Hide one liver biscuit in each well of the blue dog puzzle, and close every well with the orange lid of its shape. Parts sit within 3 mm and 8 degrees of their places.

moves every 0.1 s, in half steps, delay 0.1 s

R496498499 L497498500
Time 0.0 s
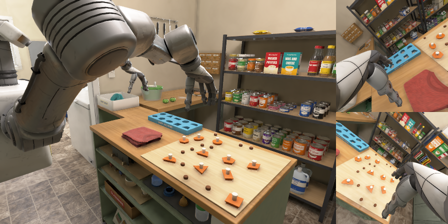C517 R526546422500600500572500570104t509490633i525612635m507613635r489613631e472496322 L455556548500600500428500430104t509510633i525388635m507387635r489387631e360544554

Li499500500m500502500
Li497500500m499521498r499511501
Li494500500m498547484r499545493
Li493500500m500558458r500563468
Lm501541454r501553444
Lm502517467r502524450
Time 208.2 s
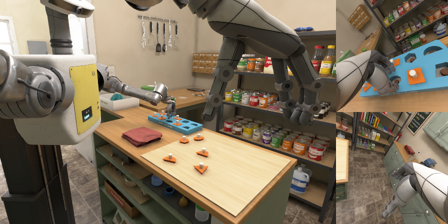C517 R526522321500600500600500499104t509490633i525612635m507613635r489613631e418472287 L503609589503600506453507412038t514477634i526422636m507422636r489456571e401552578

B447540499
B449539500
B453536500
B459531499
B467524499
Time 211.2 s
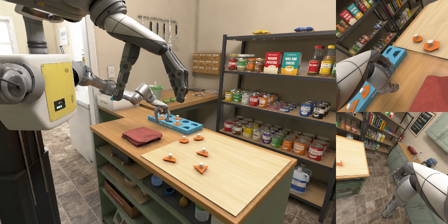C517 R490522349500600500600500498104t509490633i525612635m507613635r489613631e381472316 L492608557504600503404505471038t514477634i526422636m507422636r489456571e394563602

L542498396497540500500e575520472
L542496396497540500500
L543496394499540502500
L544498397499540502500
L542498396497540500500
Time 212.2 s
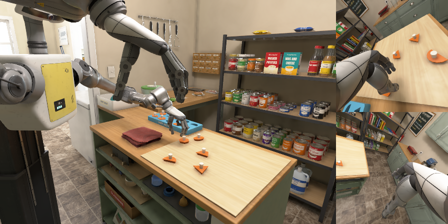C517 R490522349500600500600500498104t509490633i525612635m507613635r489613631e381472316 L514608503502600500409502541038t514477634i526422636m507422636r489456571e433571580

L542496396498538499500
L542496396498536499500
L542496399497536500500
L539498404499536502500
L537498410500534500500
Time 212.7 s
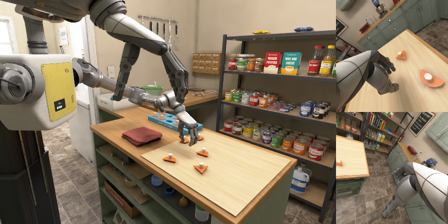C517 R490522348500600500600500498104t509490633i525612635m507613635r489613631e381472316 L525608475501600500428501569038t514477634i526422636m507422636r489456571e452569562

L535496418498534499500
L530496428498532499500
L526496437498532499500
L521500446498532499500
L517502455498532499500
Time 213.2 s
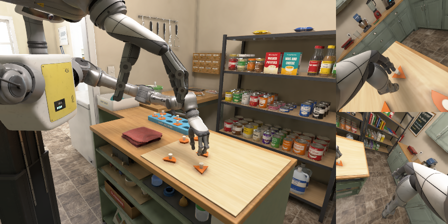C517 R490522348500600500600500498104t509490633i525612635m507613635r489613631e381472316 L534608454500600500452500588038t514477634i526422636m507422636r489456571e465563543

L514504465500530500500
L507508480500520500500
L502510494
L497508500
hold
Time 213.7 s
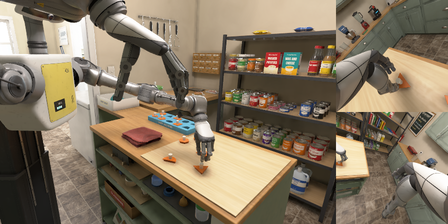C517 R490522348500600500600500498104t509490633i525612635m507613635r489613631e381472316 L537610446500600500471500596038t514477634i526422636m507422636r489456571e470559533

hold
L498498503
hold
hold
L496496505
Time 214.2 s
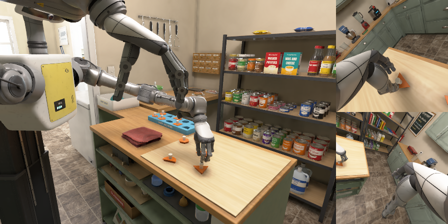C517 R490522348500600500600500498104t509490633i525612635m507613635r489613631e381472316 L537611446500600500471500596038t514477634i526422636m507422636r489456571e469560533

L497498508
hold
hold
hold
L499520502t501496500i500503500m500503500e502502491
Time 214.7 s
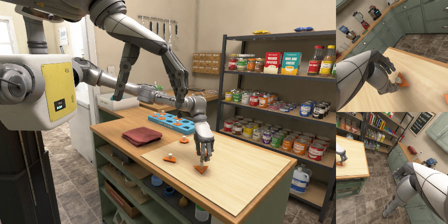C517 R490522348500600500600500498104t509490633i525612635m507613635r489613631e381472316 L537611447500600500471500596038t514477634i526422636m507422636r489456571e469560533

L500540503t501494500i500506500m500505500
L500546503t501494500m500505500
L500538503t501495500i500506500m500506500
L499522502t501496500i500506500m500506500
L497508500t501496500i500506500m500506500
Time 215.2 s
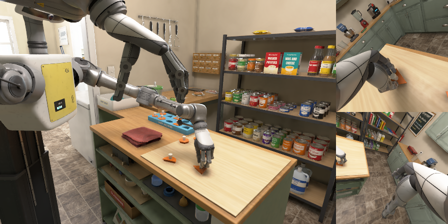C517 R490522348500600500600500498104t509490633i525612635m507613635r489613631e381472316 L537620447499600500471500596024t515469634i526430636m507429636r489456571e468563532

Lt501496500i499506500m500506500
Lt501496500i499506500m500506500
L498498503t501495500i500506500m500506500
Lt501495500i500506500m500506500
Lt500498499i500502499m500502499
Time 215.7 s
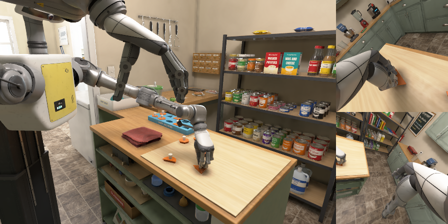C517 R490522348500600500600500498104t509490633i525612635m507613635r489613631e381472316 L537621447500600500471500596011t516465635i526438636m507437636r489456571e468564531

Lt501493498i499503498m499503498r500500499
Lt501488496i499504498m499504497r500500497
Lt501488496i499505498m499505497
L497494500t501488497i499506498m500506498r500500497
L497478500t501490497i498507498r500500497
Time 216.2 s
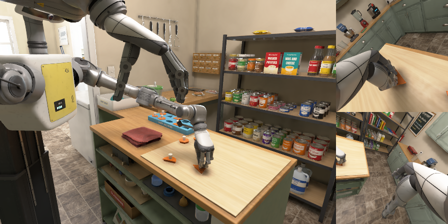C517 R490522348500600500600500498104t509490633i525612635m507613635r489613631e381472316 L537621447500600500471500596008t516462634i526439635m506438635r489456568e468564531

L498456506501498498500t501490497r500500497
L497434523500484497500t501490497m500506497r500500497
L496426548498470499500t501489497r500499497
L492440580499464502500t501489497r500499497
L489460603499464502500t500489497r500499497
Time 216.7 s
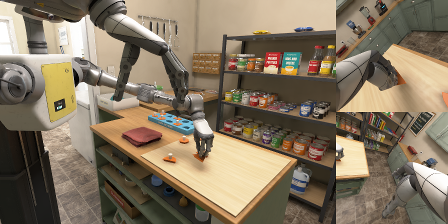C517 R490522348500600500600500498104t509490633i525612635m507613635r489613631e381472316 L537608453501600500458501591008t516463634i525439636m507439635r489456564e468560539

L490480615499464502500t500489497
L489494620500464500500t500489497i499506498r500499498
L487500619500462500500t500489497
L486500617500462500500t500489497r500498499
L484500619500462500500t500489497e445500571
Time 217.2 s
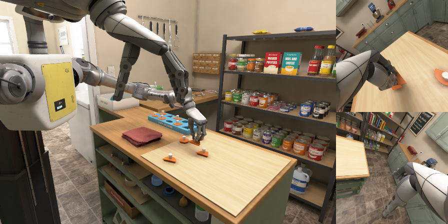C517 R490522348500600500600500498104t509490633i525612635m507613635r489613631e381472316 L535604483501600499430501571008t516463634i526439636m507439635r489454560e457561562

L484500619500462500500t500489497e446496567
L483500618500462500500t500489497
L481500617500462500500t500489497
L478500617502462501500t500489497
L478498617502460501500t500489497
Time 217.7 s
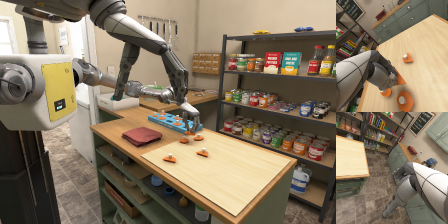C517 R490522349500600500600500498104t509490633i525612635m507613635r489613631e381472316 L532604514502600499410502543008t516463634i526439636m507439635r489453560e441561580

L477498616500460500500t500489497
L475500615500460500500t500489497
L475500615500460500500t500489497
L475500615503462500500t500489497
L474500613503462500500t500489497
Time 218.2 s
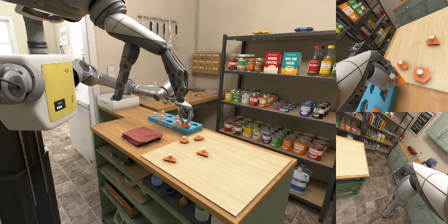C517 R490522349500600500600500498104t509490633i525612635m507613635r489613631e381472316 L526604544502600499400502508008t516463634i526439636m507439635r489453560e425559592

L471498614500460500500t500489497e451476531
L469498612500460500500t500489497e454476527
L468498614503460500500t500489497
L466500613503460500500t500489497
L468500611500462500500t500489497
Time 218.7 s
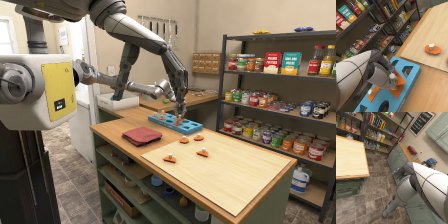C517 R490522349500600500600500498104t509490633i525612635m507613635r489613631e381472316 L519604574502600500404502473008t516463634i526439636m507439635r489453560e412554601

L466498610500462500500t500489497
L465498612503462500500t500489497
L464498606503462500500t500489497
L463498600503462500500t500489497e478486509
L466500590502462501500t500489497m499505498e485488506
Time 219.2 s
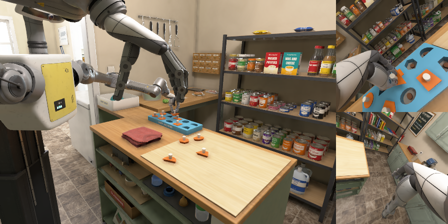C517 R490522349500600500600500498104t509490633i525612635m507613635r489613631e381472316 L511604603503600501419503442008t516463634i526439636m507439635r489453560e401550605

L471502581502462501500t500489497e493494502
L472508569502462501500t500489497
L476514557503462500500t500489496
L481522541503464500500t500489496
L489524527503466500500t499489496
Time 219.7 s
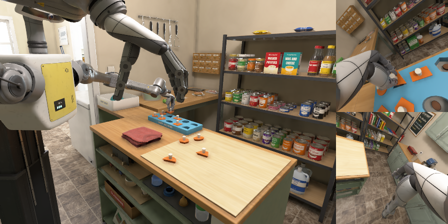C517 R490522349500600500600500498104t509490633i525612635m507613635r489613631e381472316 L504607622502600502443503418008t516463634i526439636m506439636r489453560e399549606

L494524511502478501500t499490497
L498520503502490501500t499490497
Lt499490497
L497502498t499490497
Lt499490497
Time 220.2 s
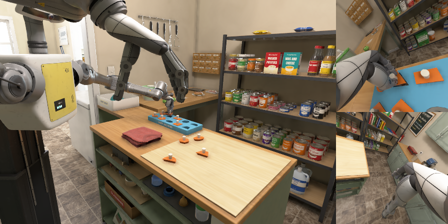C517 R490522349500600500600500498104t509490633i525612635m507613635r489613631e381472316 L504612625501600503455503411008t516463634i526439636m506439636r489453560e401554604

Lt499490497
Lt499490497
Lt499490497
L500496497t499490497
L499496494t499490497
Lt499490497
Lt499490497
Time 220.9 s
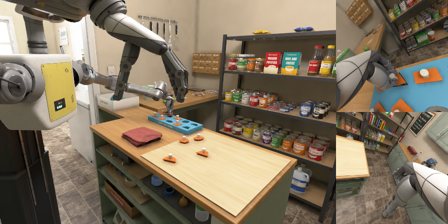C517 R490522349500600500600500498104t509490633i525612635m507613635r489613631e381472316 L504612624501600503455503411008t516463634i526439636m506439636r489453560e402554604

Lt498490497
Lt498490497
L498500499501502498500t498490497
L501502496506508499500t498490497
L500504493507510500500t498490497
L501504496t498490497
L500508497t498490497
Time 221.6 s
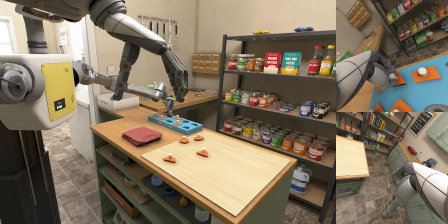C517 R490522349500600500600500498104t509490633i525612635m507613635r489613631e381472316 L504612624501600506451506413008t516463634i526439636m506439636r489453560e401555604

L498510499t498490497
L498512499t498490497i498507497
L498514499t498490497
L497512498t498490497
L496506499t497491497i499505498
